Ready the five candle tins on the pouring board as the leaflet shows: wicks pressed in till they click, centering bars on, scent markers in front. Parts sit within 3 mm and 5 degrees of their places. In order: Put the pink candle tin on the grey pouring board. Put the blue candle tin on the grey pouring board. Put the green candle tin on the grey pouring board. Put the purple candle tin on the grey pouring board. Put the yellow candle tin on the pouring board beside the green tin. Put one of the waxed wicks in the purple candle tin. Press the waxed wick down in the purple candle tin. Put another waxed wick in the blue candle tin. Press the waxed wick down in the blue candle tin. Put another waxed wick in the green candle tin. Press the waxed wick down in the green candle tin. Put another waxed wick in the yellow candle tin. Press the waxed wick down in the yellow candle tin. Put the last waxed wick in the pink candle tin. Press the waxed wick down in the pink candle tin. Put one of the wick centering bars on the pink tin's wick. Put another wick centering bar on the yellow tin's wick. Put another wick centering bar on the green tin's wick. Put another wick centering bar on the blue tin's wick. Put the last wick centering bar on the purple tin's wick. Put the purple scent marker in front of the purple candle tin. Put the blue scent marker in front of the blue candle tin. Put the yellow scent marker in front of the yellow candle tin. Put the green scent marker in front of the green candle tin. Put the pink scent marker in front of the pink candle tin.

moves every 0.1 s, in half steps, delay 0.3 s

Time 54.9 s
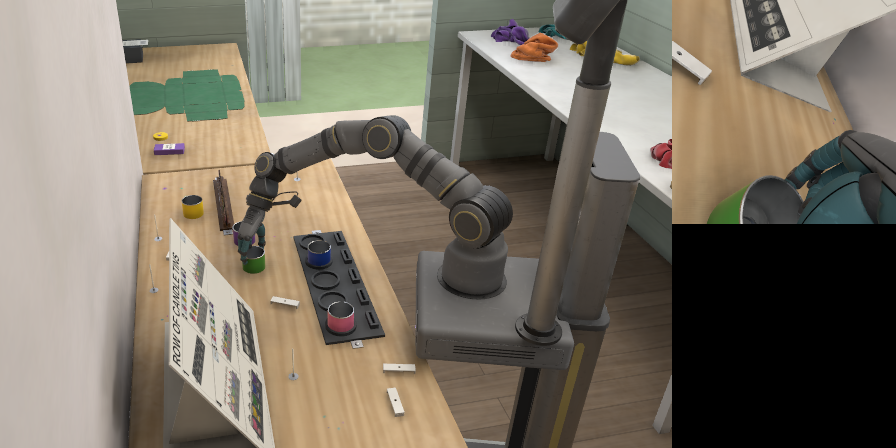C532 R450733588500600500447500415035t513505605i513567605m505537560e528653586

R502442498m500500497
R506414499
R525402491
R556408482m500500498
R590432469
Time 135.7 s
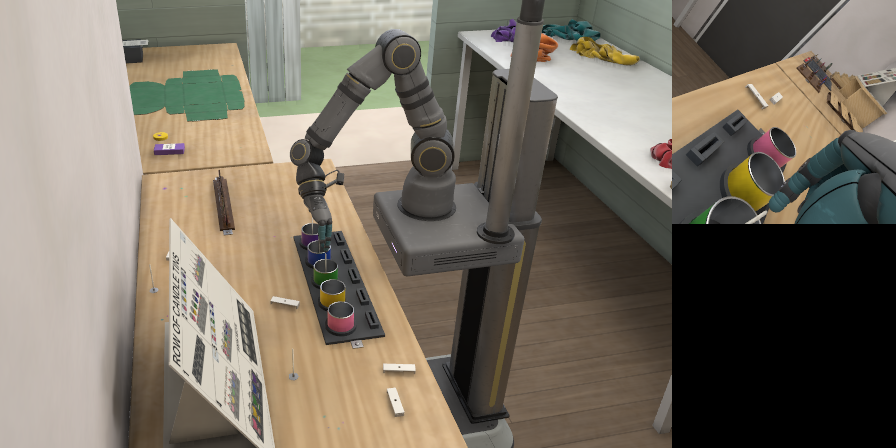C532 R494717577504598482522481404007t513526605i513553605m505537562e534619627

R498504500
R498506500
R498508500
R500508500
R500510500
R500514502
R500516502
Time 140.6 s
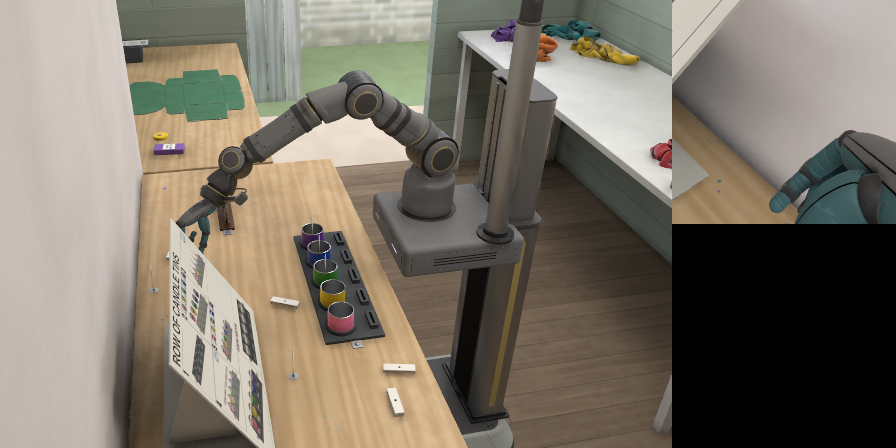C532 R420712561500595470404491472007t513526605i513553605m505537562e513639605

R453498505490552497500
R453498505490552497500
R455498507490552497500
R455498507490552497500
R455500507490552497500
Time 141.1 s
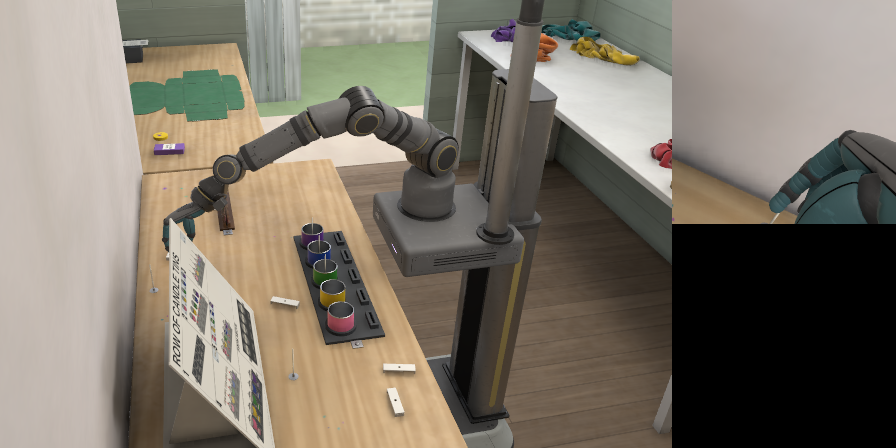C532 R411712562492593465400493506007t513526605i513553605m505537562e513646595

R455504507490552497500
R455510507490552497500
R457518507490548497500
R463534508492536497500
R469548507
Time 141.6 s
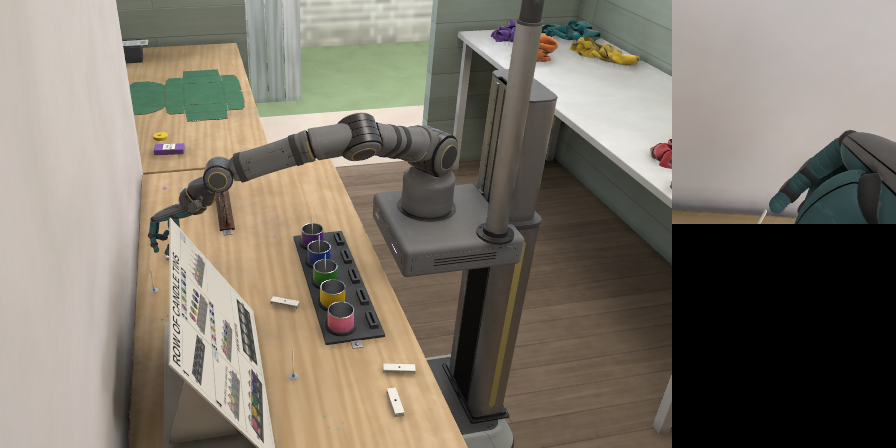C532 R402713563482591464408498539007t513526605i513553605m505537562e511659587

R479542506
hold
hold
hold
R500500502
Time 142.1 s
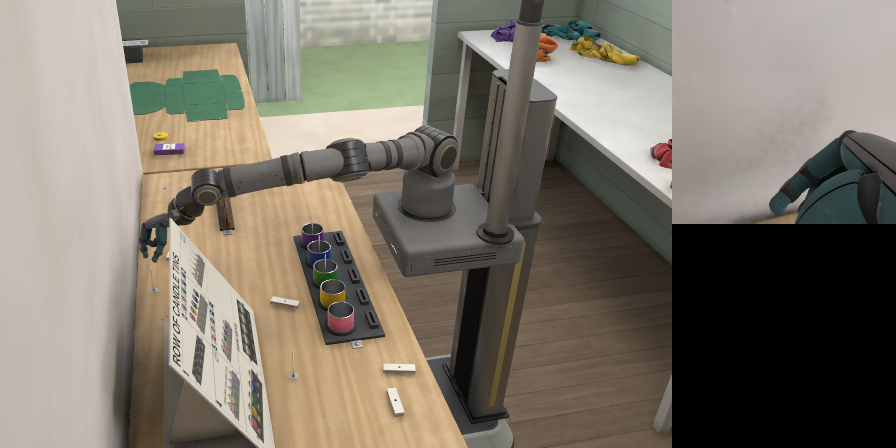C532 R396719564478591464415500553007t513526605i513553605m505537562e505670590

hold
R500500502
R500506502
R500512504
R500520504
R500524504
R500524502
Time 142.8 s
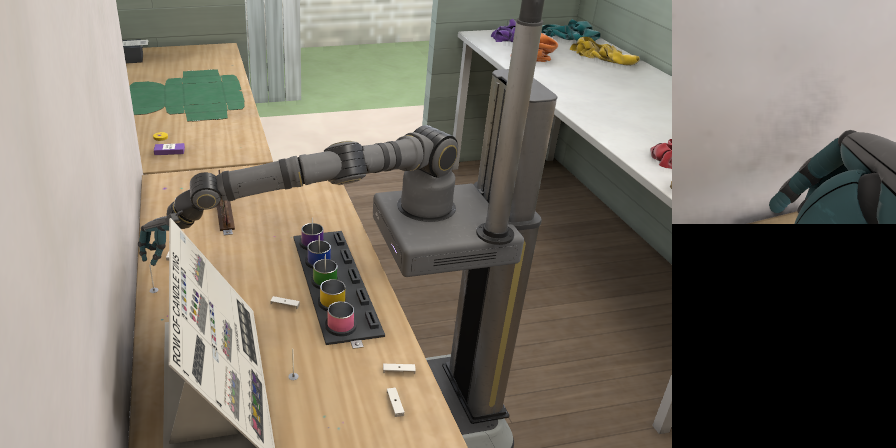C532 R396720564478590464415500553007t513526605i513553605m505537562e505671590

R500520502
R500512502
hold
hold
hold
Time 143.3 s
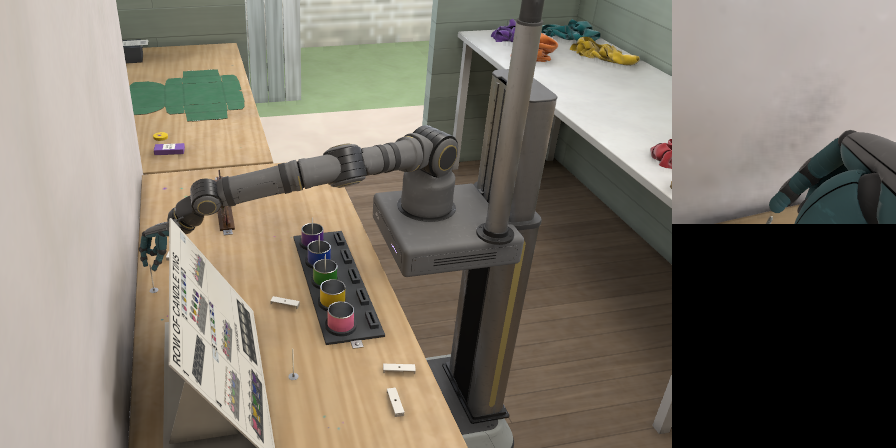C532 R396725564478591464415500553007t513526605i513553605m505537562e505673590

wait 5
R502498502t500506500i500496501
hold
Rt500506500i501495500
Rt500506499i501492499
R500498502502500500500t500506500i501493499
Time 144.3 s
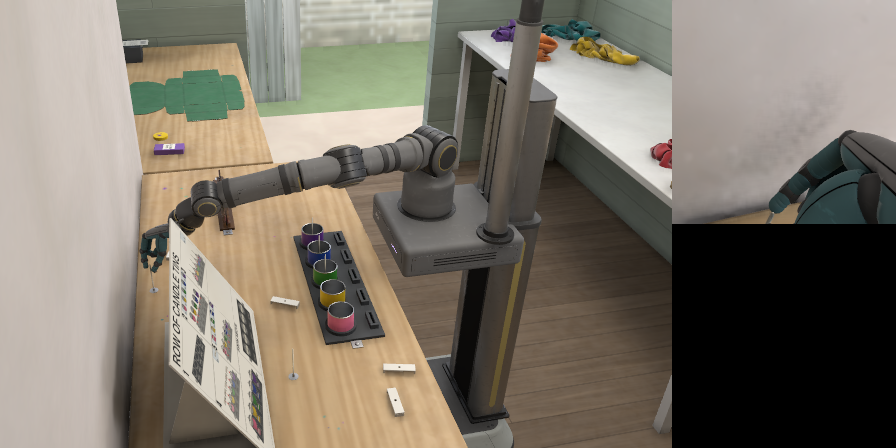C532 R396725565478590464415500553001t513530605i513550606m505537562e505673590

Rt500504500
R500496502t500501499i500499499m500500499
R500494502
hold
Rm500500499
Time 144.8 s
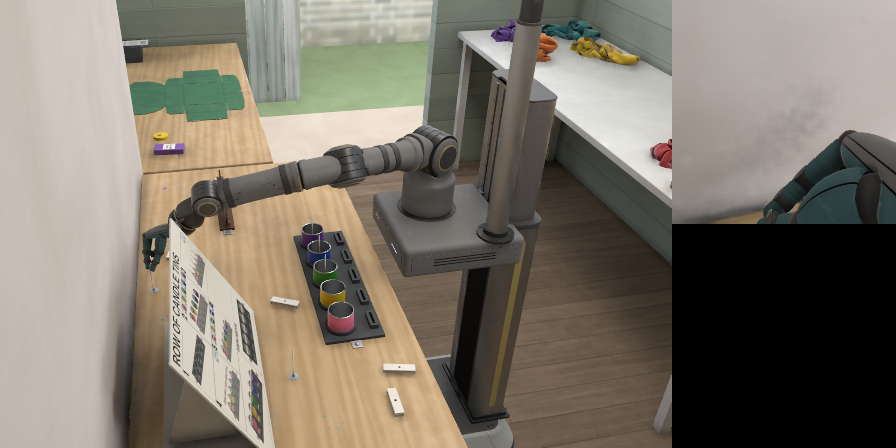C532 R396725565478591465415500553000t512533605i514545606m505537562e505673590

hold
hold
R500478502
R500452502
R500416502
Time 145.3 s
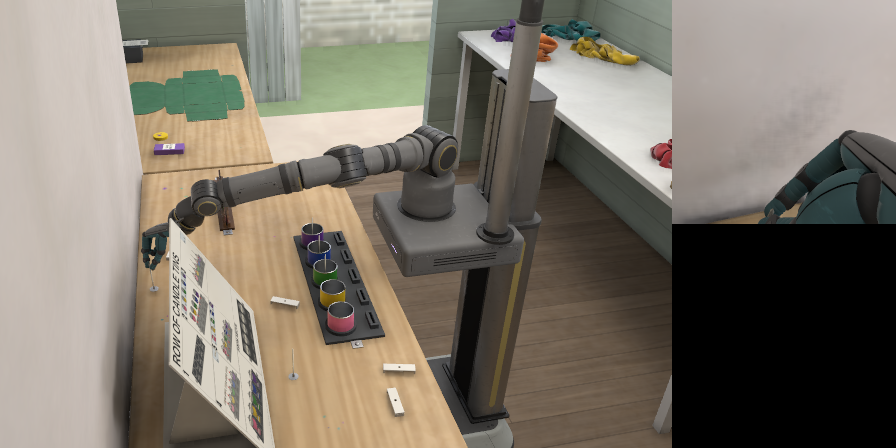C532 R396724565478591465415500553000t512533604i514546605m505537561e505673590

R504392500
R514378500500496500500t501502500
R526382497500490500500
R537408494498478500500e542420484
R545438493498464500500
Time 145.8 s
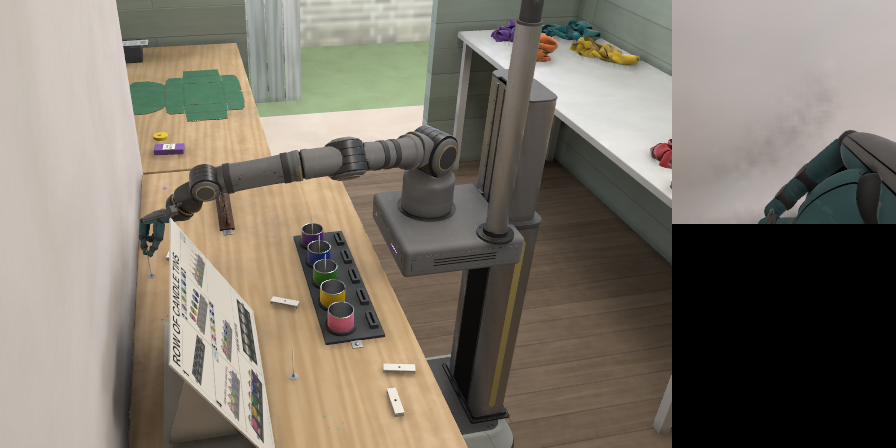C532 R396710564478591465415499553000t512533604i514546605m505537561e506666591

R549468491500456500500
R553484492500450500500
R555494494500448500500
R557498496500446500500
R556498500500446500500
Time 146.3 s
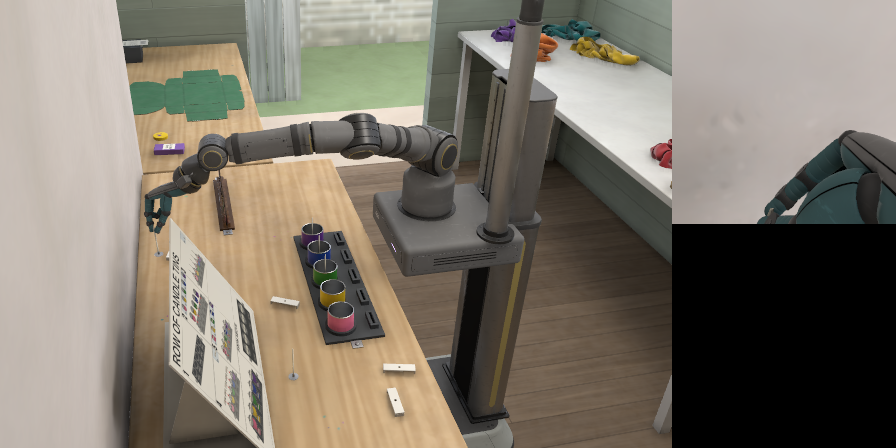C532 R405698563487591460405500531000t513533604i514546605m505537561e514651589

R556498504500446500500
R556498504500446500500
R556498506500446500500
R555498508500446500500
R555498510500446500500
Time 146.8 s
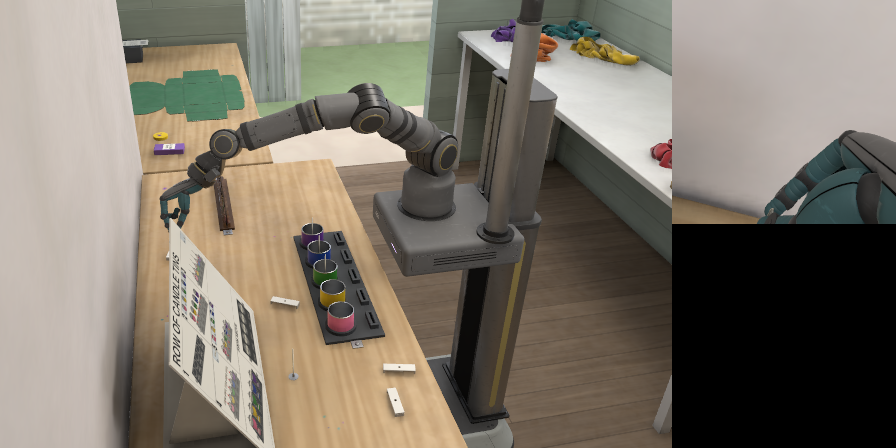C532 R415698562499591458400499500000t513533604i514546605m505537561e517639598

R555498510500446500500
R555498510498446500500
R561496513498446500500
R569498513498446500500
R577498516500448500500
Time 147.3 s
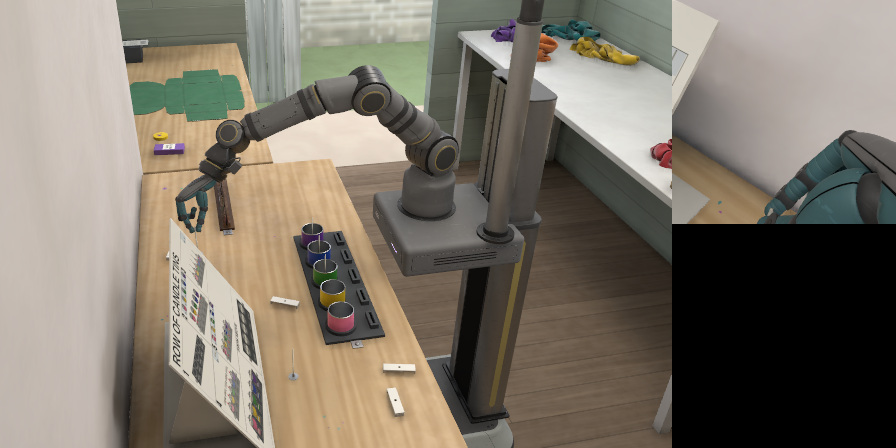C532 R426698564513591460406499466000t513533604i514546605m505537561e517633607

R583498517500448498500e516482520
R586498519500448498500e518482516
R588498520500446498500
R588500522500446498500
R588500522500446498500
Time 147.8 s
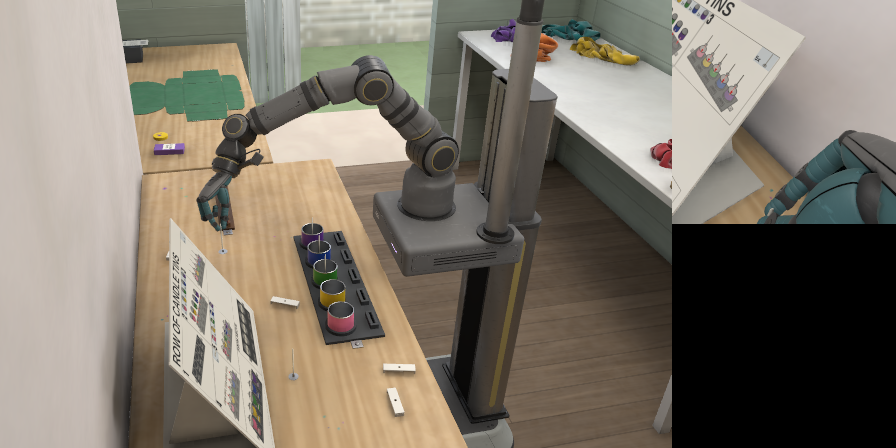C532 R442698567527591467425499434000t513533604i514546605m505537561e520630612

R588500522500446498500
R588500522498446498500
R588500522498446498500
R590500522500448498500
R590500522500448498500
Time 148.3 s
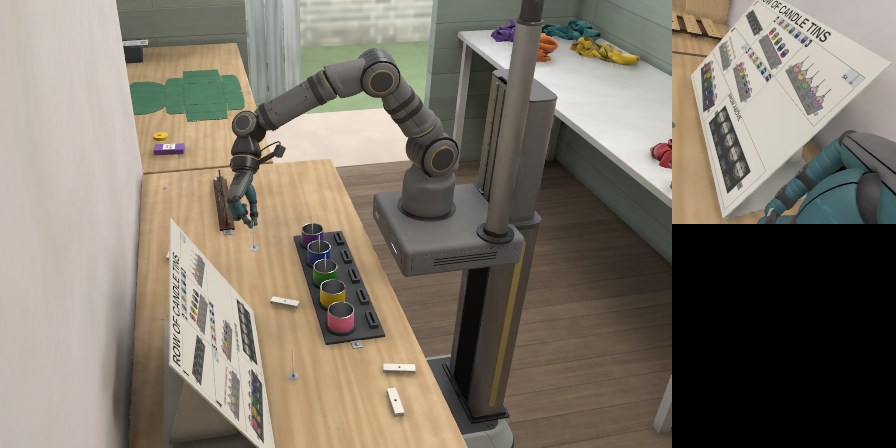C532 R458698570536591477449499414000t513533604i514546605m505537561e523626615

R590500522500448498500
R588500522500448498500
R582500521500450498500
R561498515500462498500
hold
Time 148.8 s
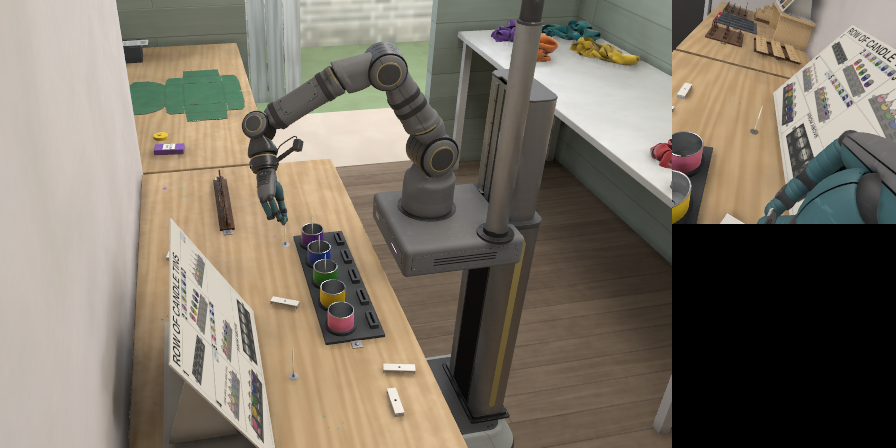C532 R475698574542590490480498402000t513533604i514546605m505537561e527623617

hold
R504500502
hold
hold
hold
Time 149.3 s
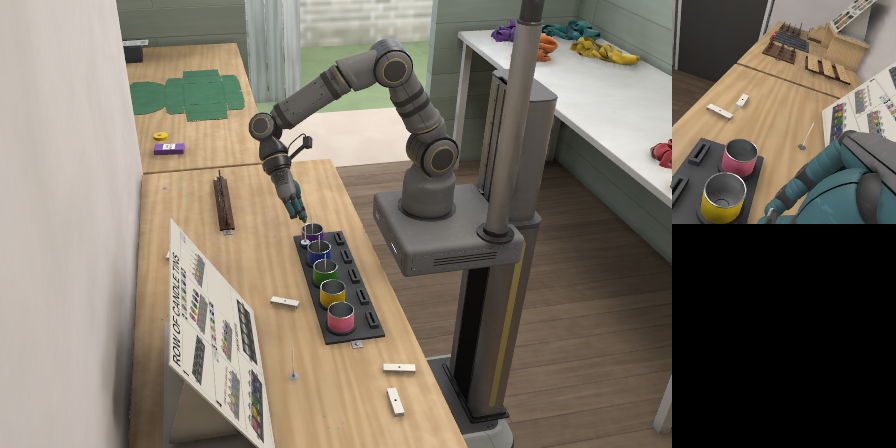C532 R483698576543590497497498400000t513533604i514546605m505537561e529622617

hold
B498504500
B494515500
B487530500
B482543499
B479549499
B481547499
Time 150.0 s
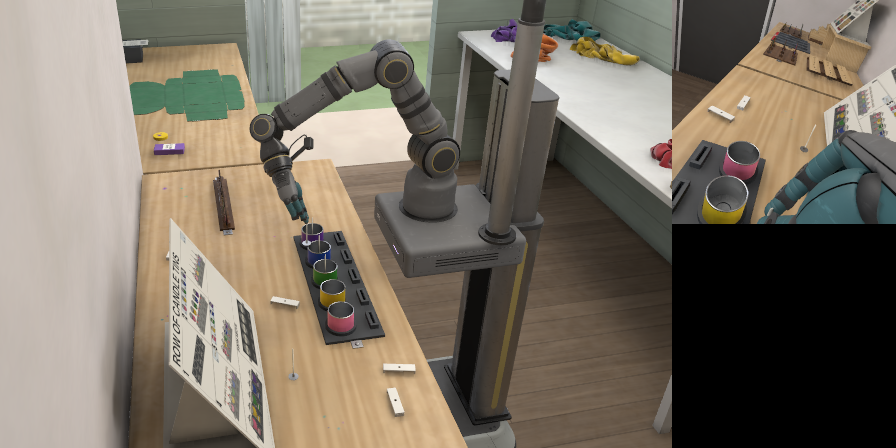C532 R487698570544590497497498400000t513533604i514546605m505537561e532623612

B484537500
B491522500
R495500508500500500500
R495500508
hold
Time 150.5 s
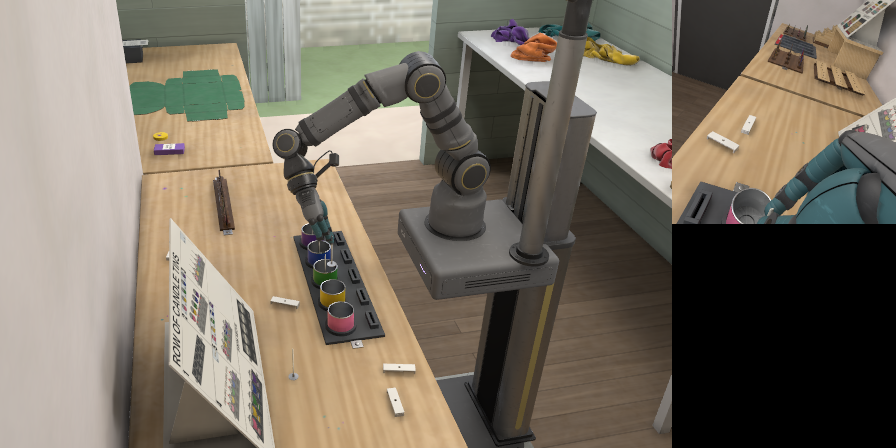C532 R499698553543590497497498400000t513533604i514546605m505537561e545622595

hold
hold
hold
hold
R500512500
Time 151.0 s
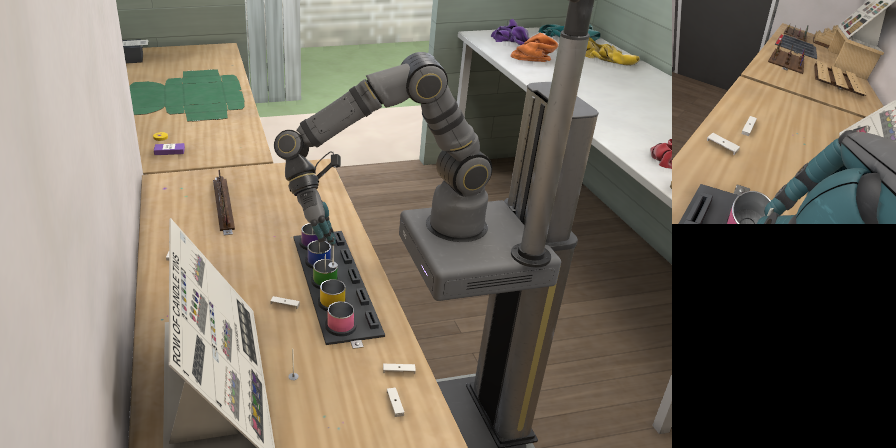C532 R499698554543590497496499400000t513533604i514546605m505537561e545622595

R500528498
R500546498
R500558498
R500558498
R500552500
R500536500
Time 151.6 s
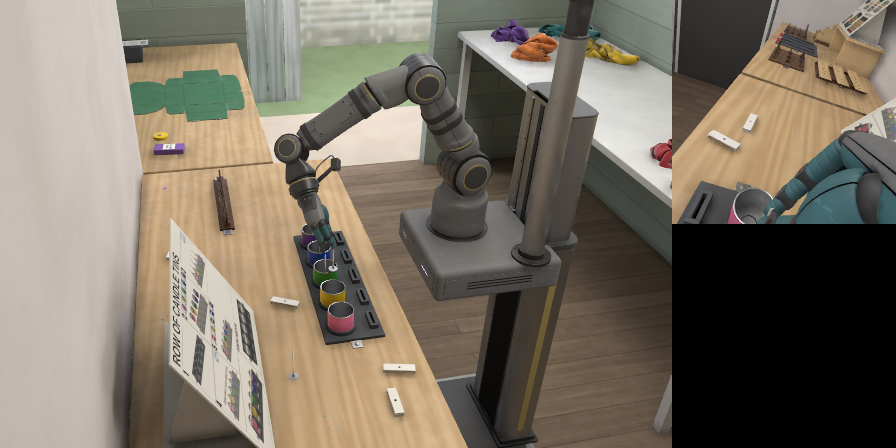C532 R499703553543590497497499400000t513533604i514546605m505537561e543624594

hold
hold
hold
hold
R498502502
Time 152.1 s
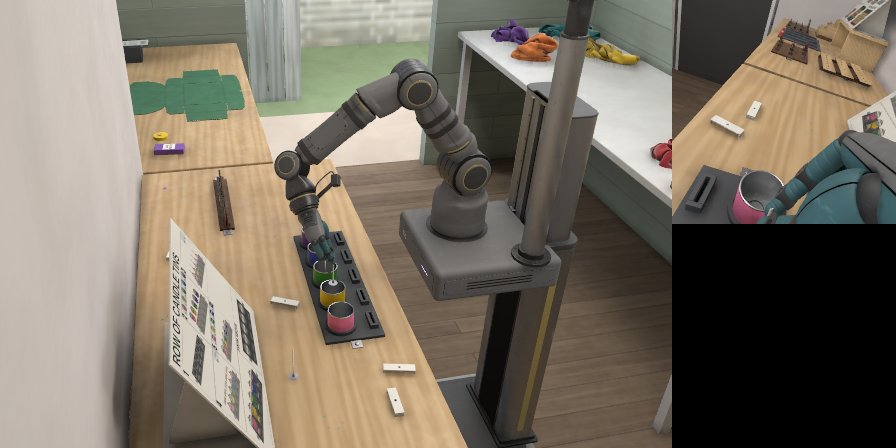C532 R499710553543590497497499400000t513533604i514546605m505537561e540626593

R498508502
R498520502
R498534502
R498546502
R500552502
R500548502
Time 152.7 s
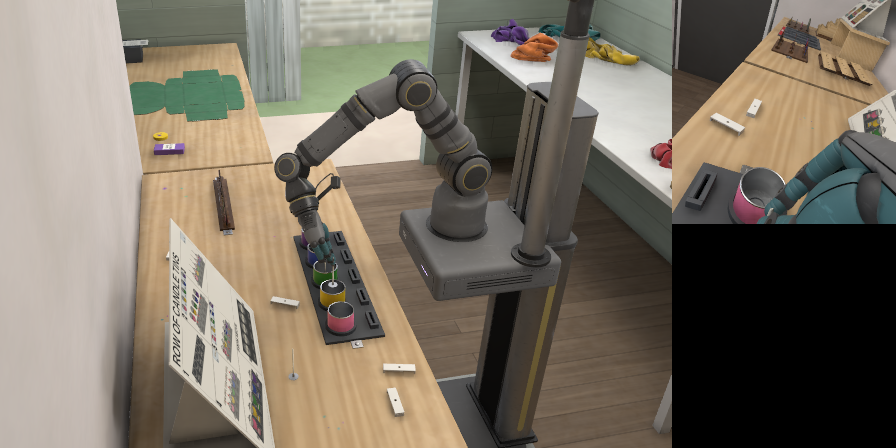C532 R499712553543590497496499400000t513533604i514546605m505537561e539626593

R500540502
R500528500
R500520500
hold
hold
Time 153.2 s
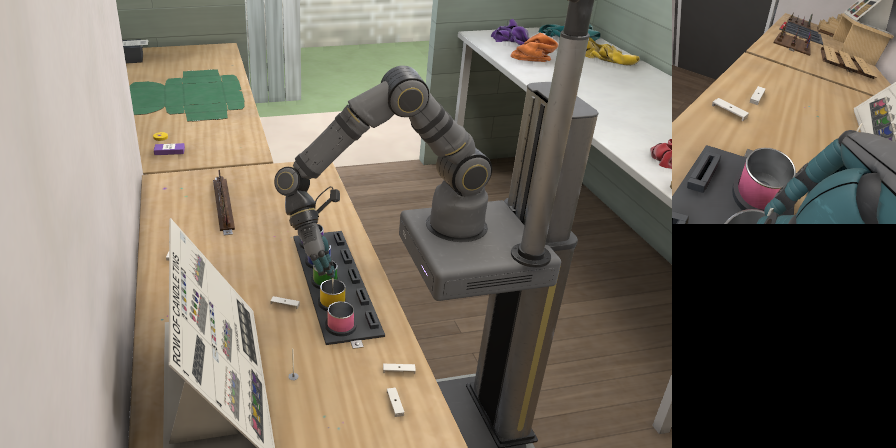C532 R499720553543590497497499400000t513533604i514546605m505537561e535630592

hold
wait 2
Rt499501500
Rt500501500i500499500
Rt500499500i500501500
Ri500502500
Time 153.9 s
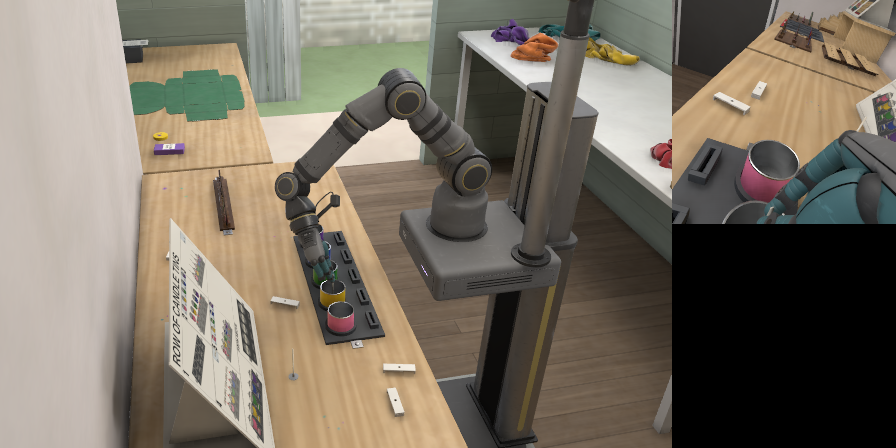C532 R499722553543590497496499400000t513533605i514546605m505537561e534630591

Rt501498500i500503500
Rt500497500
Rt500494500i499505500
Rm500500501
hold
hold
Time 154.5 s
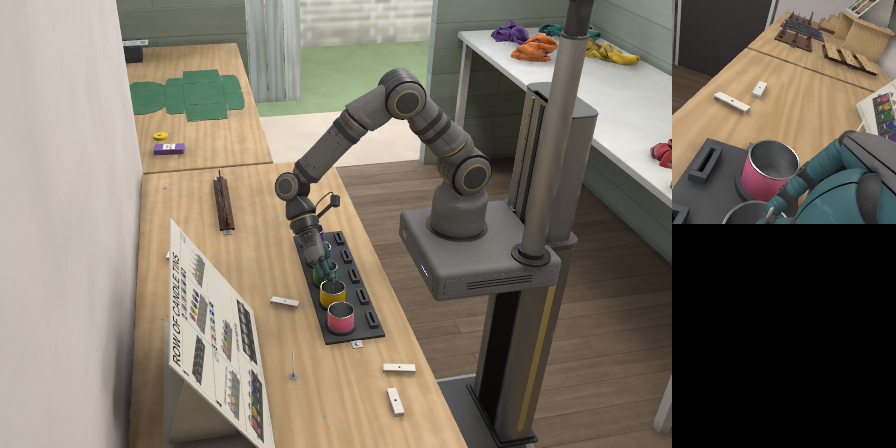C532 R499722553543590497496499400001t513530605i513549605m505537561e534630591

Rt500499500
hold
R498496502
R498482502
R500468502
R501464506495500508500
R505468509492502519500m500499501
R507480513489504531500
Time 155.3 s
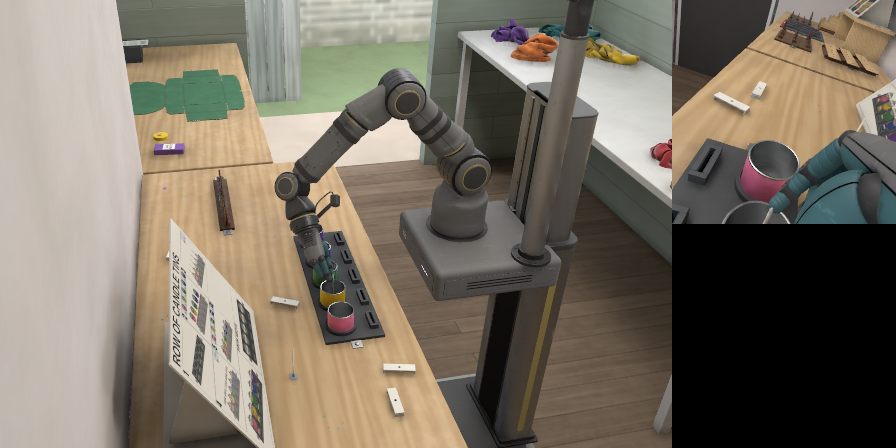C532 R498721553543590497496499400006t513526605i513552605m505537562e535630592

R508488515486504539500
R508496515485504543500
R508498515483504546500
R509500513483504546500
R508500515485506545500
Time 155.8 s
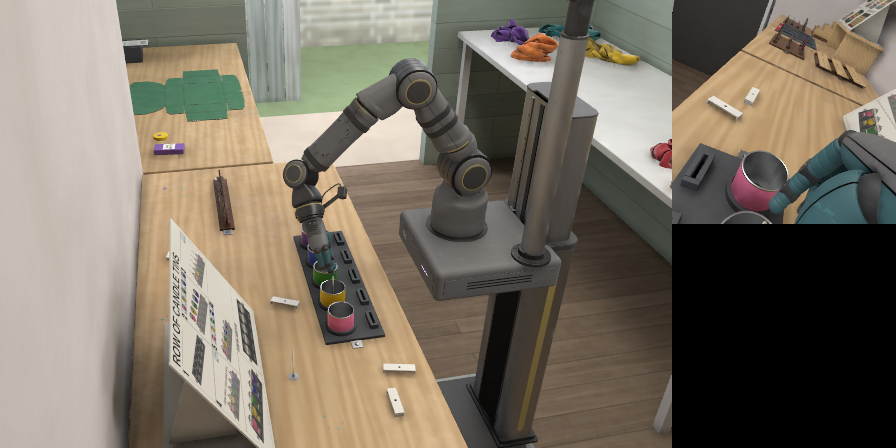C532 R499717555529595491495492400006t513526605i513552605m505536563e543624596

R507500511488504533500
hold
hold
hold
hold
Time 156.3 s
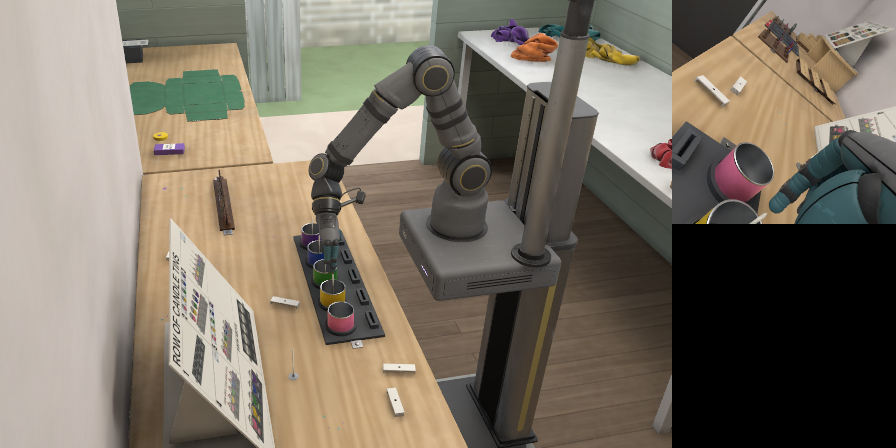C532 R500717557502598481496481402006t513526605i513552605m505536563e550619599

hold
R500502502
R500504502
R500506502
R498508502
R498512502
R498514502
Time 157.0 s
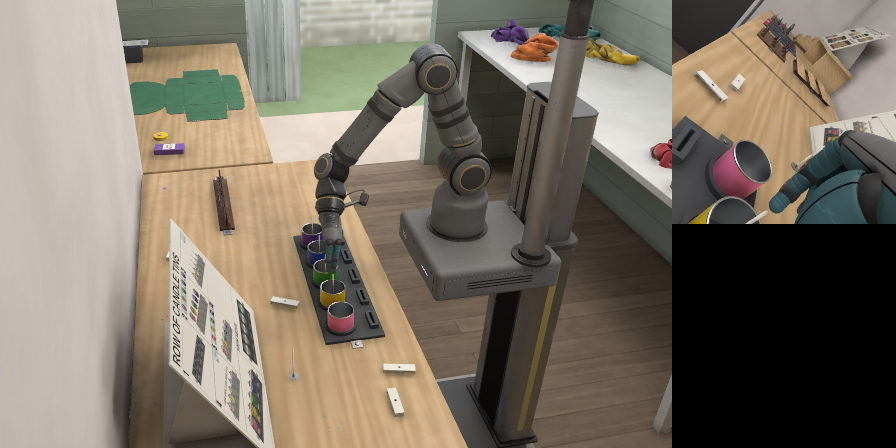C532 R500717557500598480497480402006t513526605i513552605m505536563e550619599

R500518500
R500520500
R500520500502500500500
hold
R500510502
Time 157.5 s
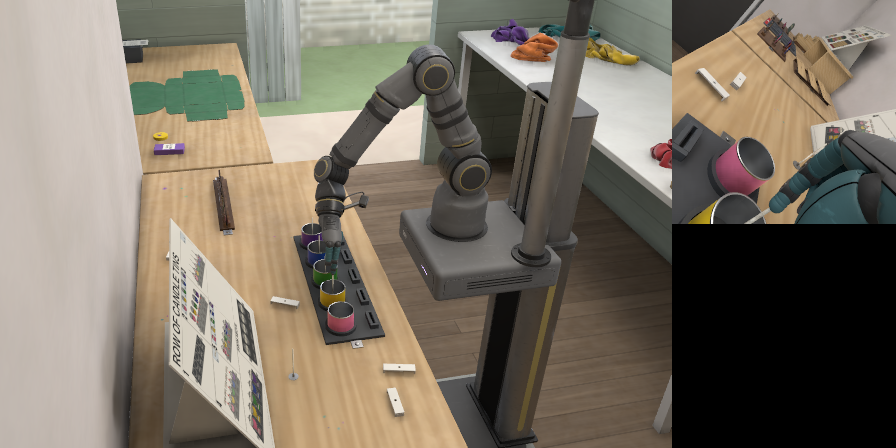C532 R500719557499598480497480402006t513526605i513553605m505536563e549620599

R500500502
R498492502i500500501
R498486500
R498484500
hold
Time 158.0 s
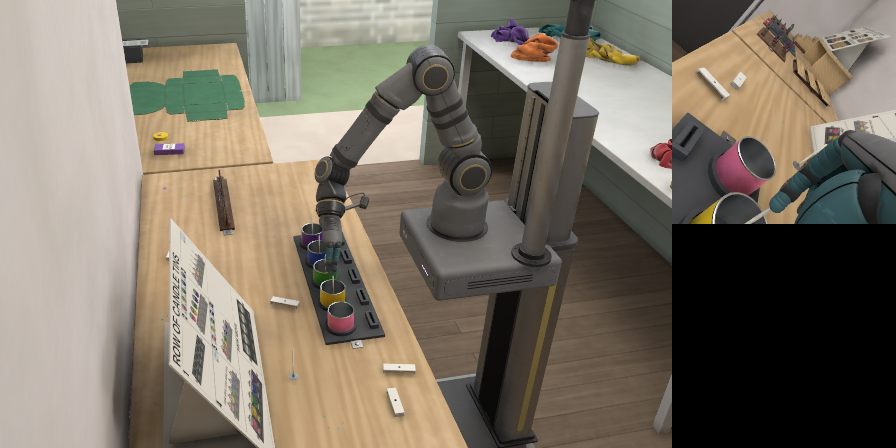C532 R500719557499598480497480402006t513526605i513553605m505536563e549620599

hold
hold
hold
R500500502
R498498500
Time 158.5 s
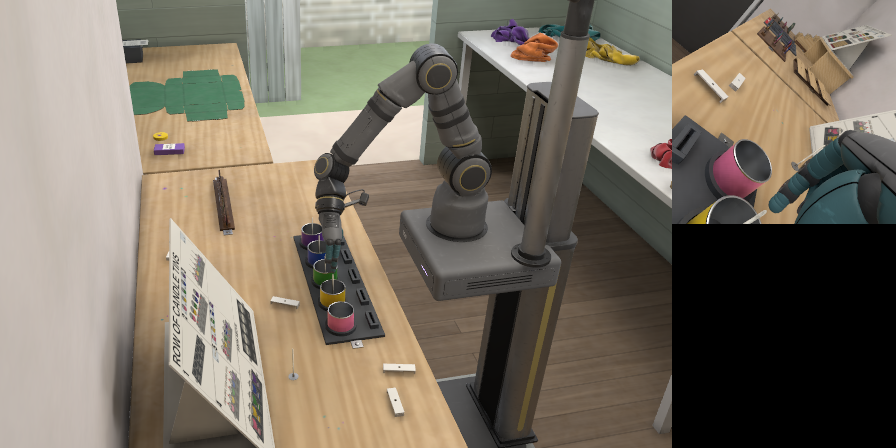C532 R500717557499598481497481402006t513526605i513553606m505536563e551619600

R495484487
R489470469502498500500
R479466433504494500500
R469474400508488501500
R461486373512484499500
R455492356514482500500
R454496350514480502500e446546426
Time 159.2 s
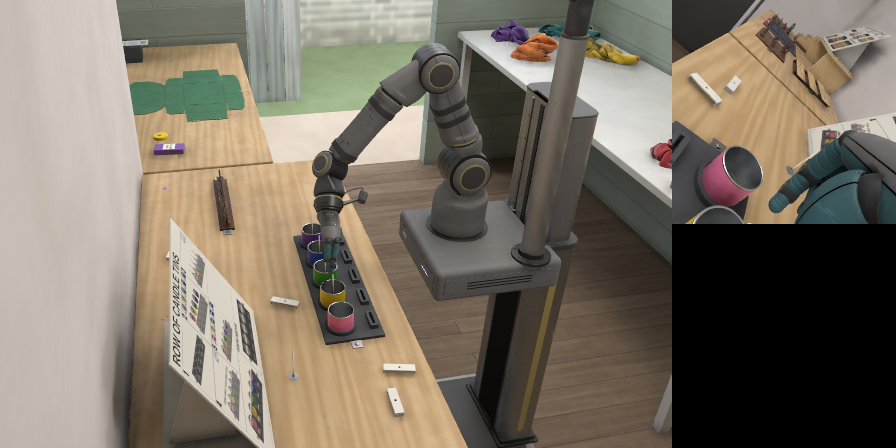C532 R498713551500598482498482402006t513526605i513553606m505536563e551619598

R454498346514480502500e445556416
R454500346514480503500e447566410
R454500346514480503500e448580406
R456508350512482503500e450596404
R459518361512482503500
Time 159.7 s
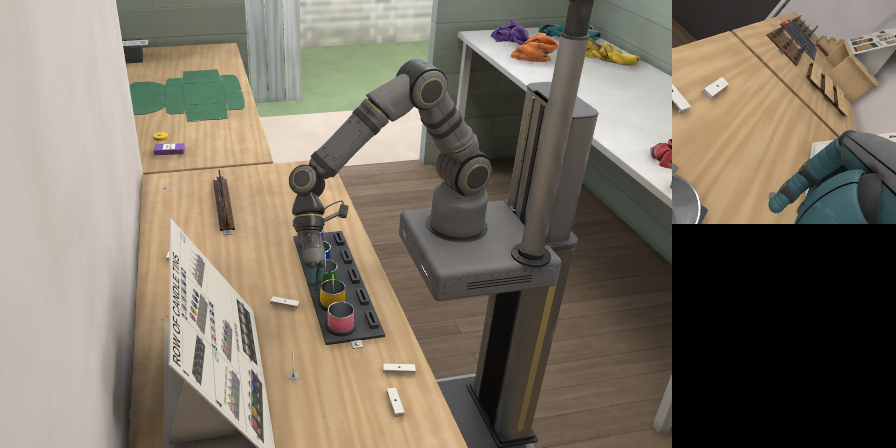C532 R490712525502600492511491401006t513526605i513553606m505536563e541628585

R469538392
R480550427
R488544462
hold
hold
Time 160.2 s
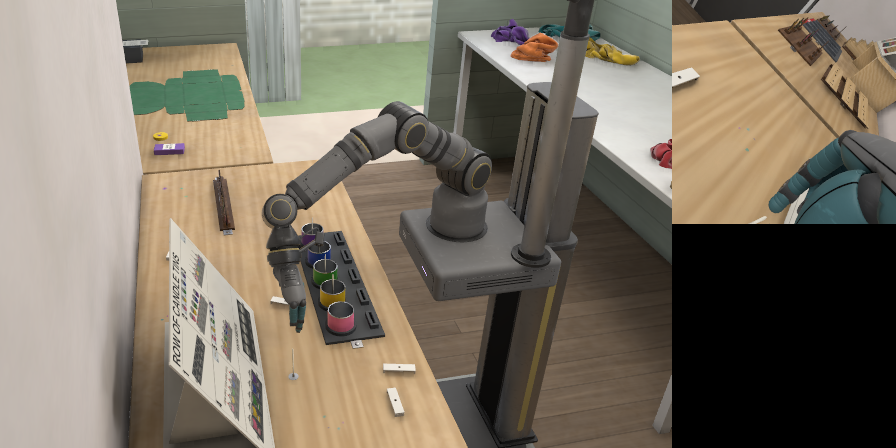C532 R482716498501600500522500403006t513526605i513553606m505536563e532646569

hold
hold
R500500502
hold
R500506500
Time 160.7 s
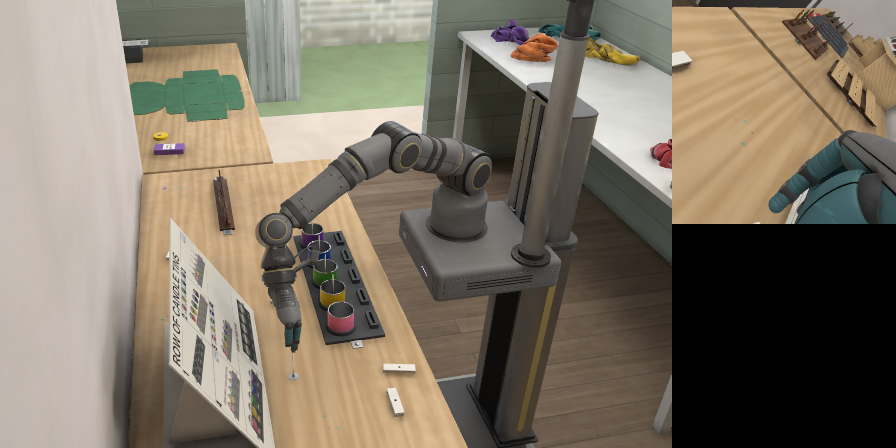C532 R481720496501600500522500403006t513526605i513553606m505536563e531650567

R500512498
R500520498
R500524500
R500522500500500502500
R500518502
hold
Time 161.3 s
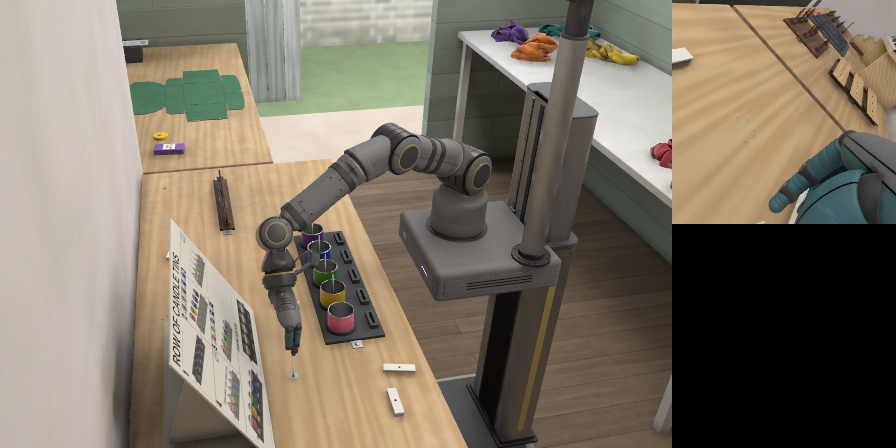C532 R481723496501600500522500403006t513526605i513553606m505536563e530651567

R500506502
hold
hold
hold
Rt500503500i501495500
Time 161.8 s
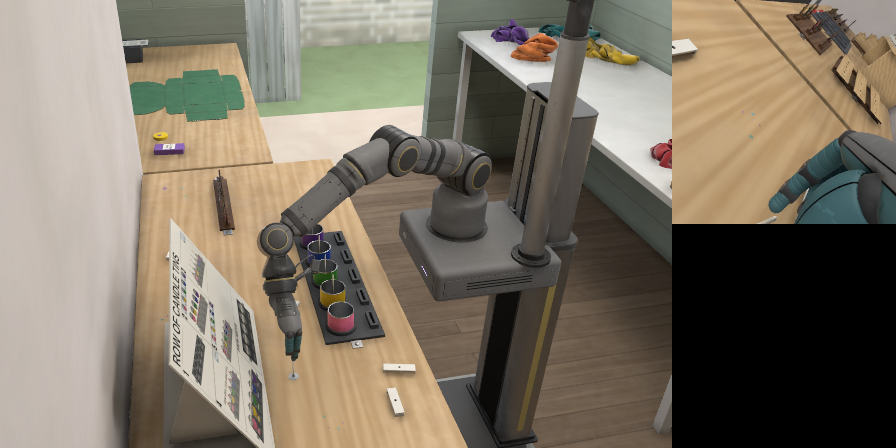C532 R481725496500600500522500403006t513526605i513553606m505536563e530651567

Rt500505500i501493500
Rt500505500i501493500
Rt500505500i501493499
R500498502t500505500
R500496502t500505500i500496499
R500492502t500502499m500500499
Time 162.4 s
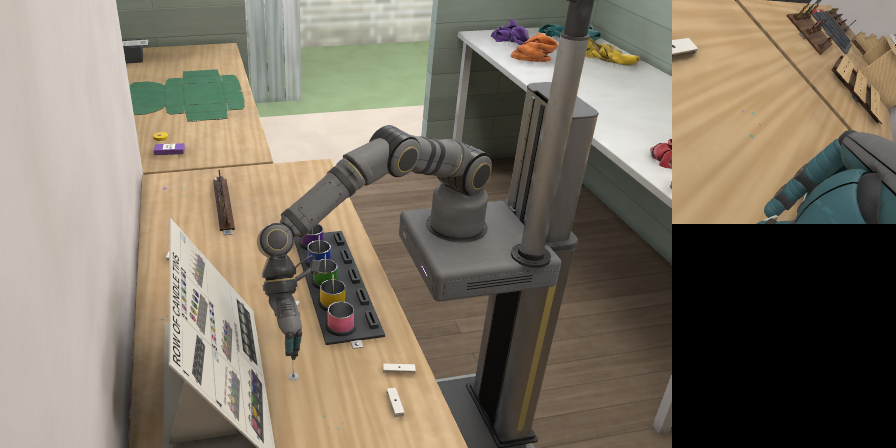C532 R481725496500600500522500403000t513531605i514545606m505536563e530652567

Rt500501499
Rm500500498
hold
hold
R500480502
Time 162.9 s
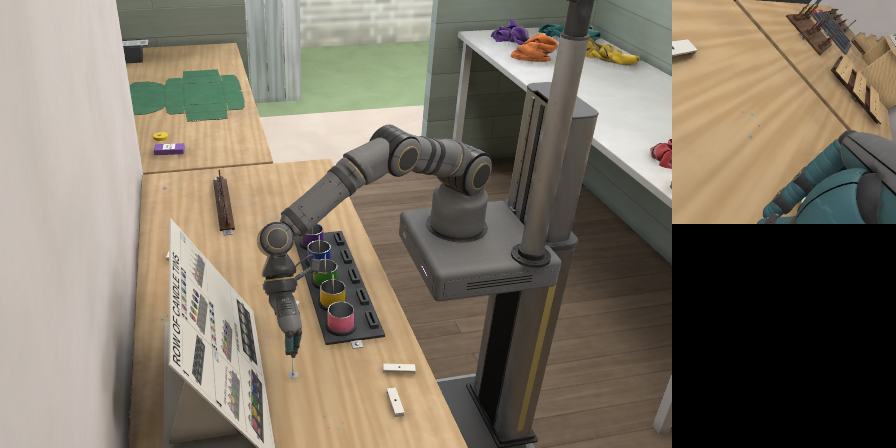C532 R481724496500600500522500403000t513531605i514544606m505536561e530651567

R500458502
R501428506
R508408515
R522408541498500498500
R539422569
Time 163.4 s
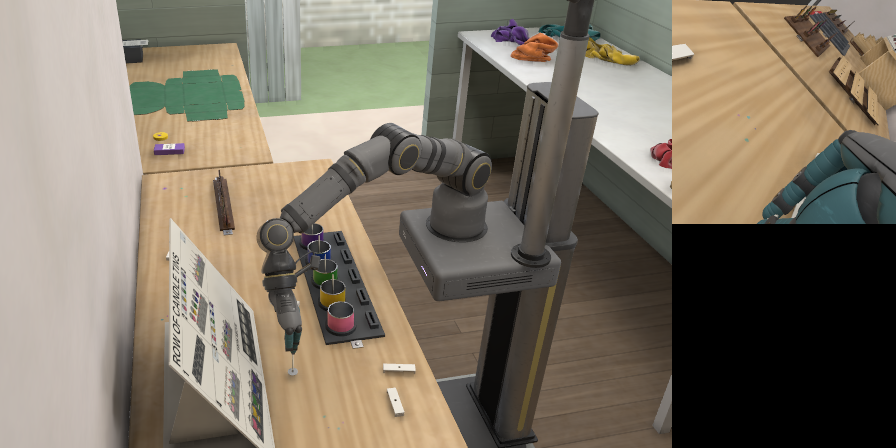C532 R481718496500600500522500403000t513531605i514544606m505536561e531649567

R554448594496500498500
R565470610496500498500
R572488618496498496500
R571496620
R572502618496498496500
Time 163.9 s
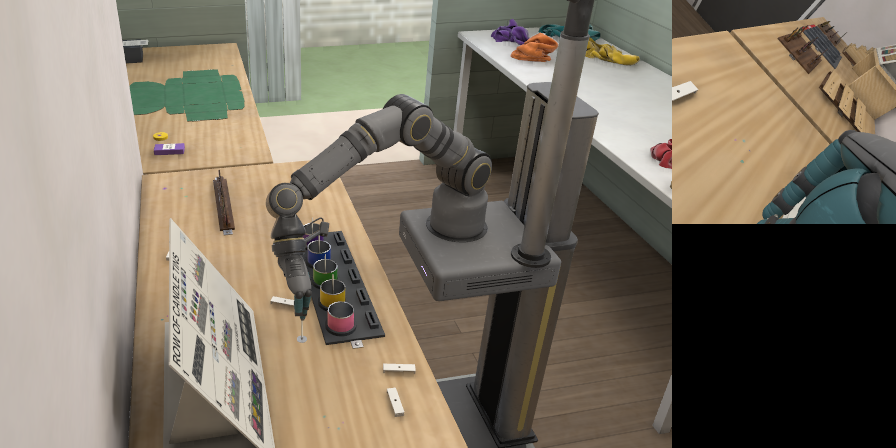C532 R488706507500600498522498402000t513531605i514544606m505536561e538634577

R567508610
R555518590
R539528567
R524526541500500498500
hold
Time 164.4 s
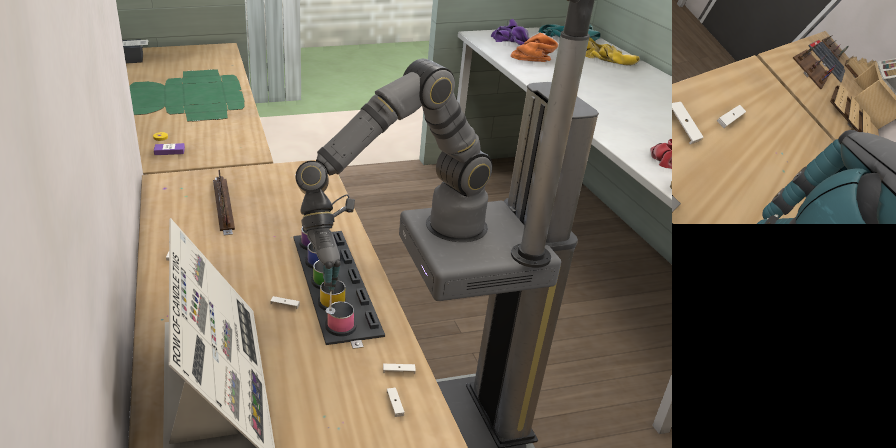C532 R501707528502600495523495403000t513531605i514544606m505536561e549622589

hold
hold
hold
R500502502
R500506502
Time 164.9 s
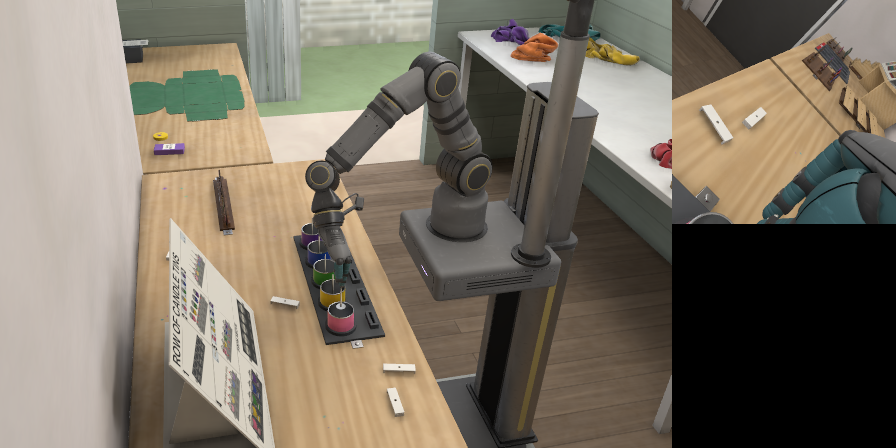C532 R504710533502600495523495403000t513531605i514544606m505536561e550621591

R500520502498500498500
R500534502e486510484
R498546502
R498552502500500500500
R498548502
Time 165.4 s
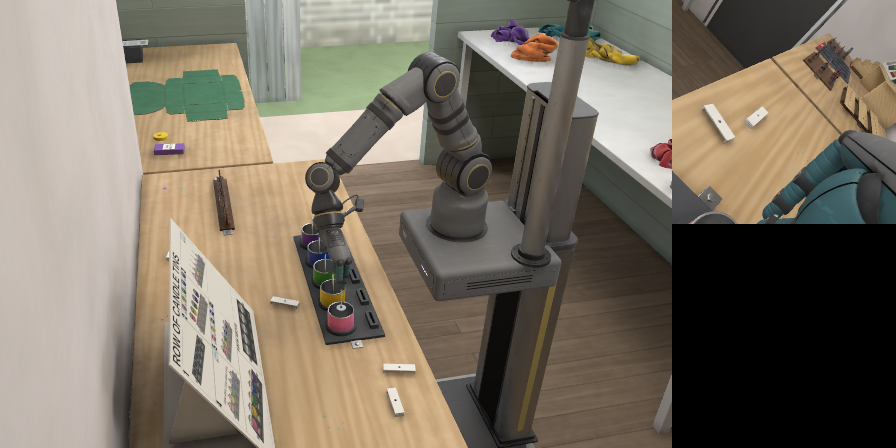C532 R504712533503600495523494403000t513531605i514544606m505536561e549621591

R500540502
R500528502
R500518502
R500510502
hold
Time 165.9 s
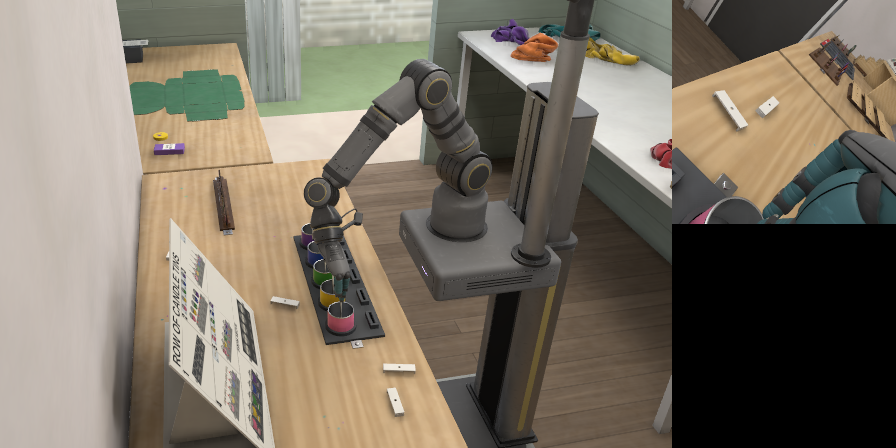C532 R504721533503600495523494403000t513531605i514544606m505536561e545624588

hold
hold
Ri500499500
Rt500501500
Rt500499500i500501500
Rt500498500i500501500
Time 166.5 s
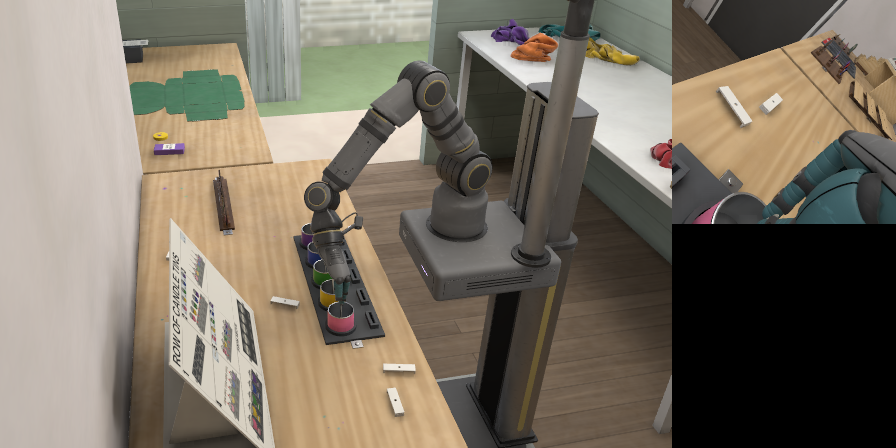C532 R504722533503600495523494403000t513531605i514544606m505536561e545624588

Rt500497500i500502500
Rt500497500i499504500
Rt500494500i498511501
Ri498514501m500500501
Rt500498500i498511501
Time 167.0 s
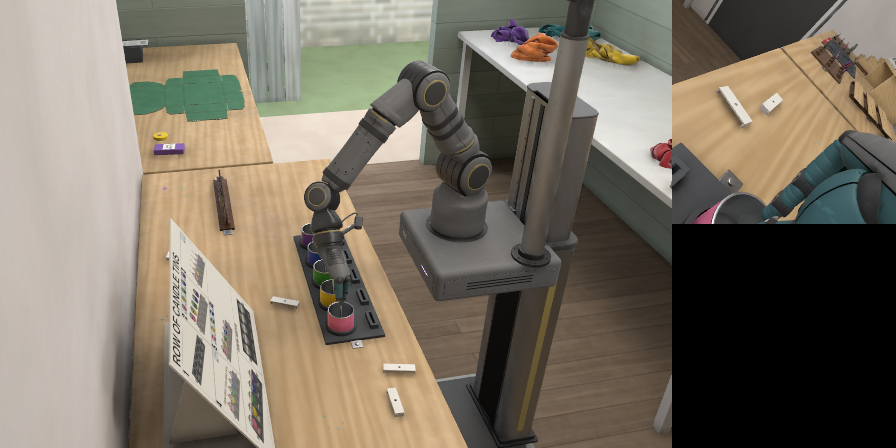C532 R504722533503600495523494403000t512529605i514543605m505536561e545624588

Rt500501500i499505499
Ri500500499m500500501
hold
Ri500499499
hold
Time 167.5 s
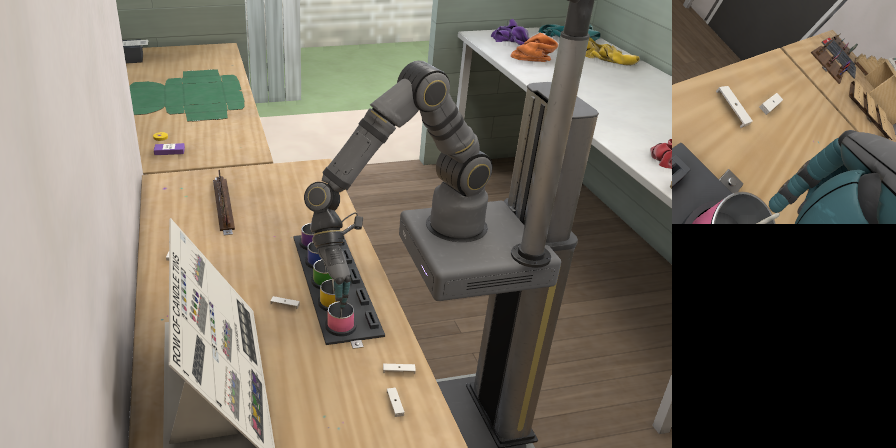C532 R504722533503600495523494403006t512526605i513553606m505536562e545624588

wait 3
R500488502
R500476502
R499468506496500500500
R497468514490500499500
R495478524480500498500
R495488530474500497500
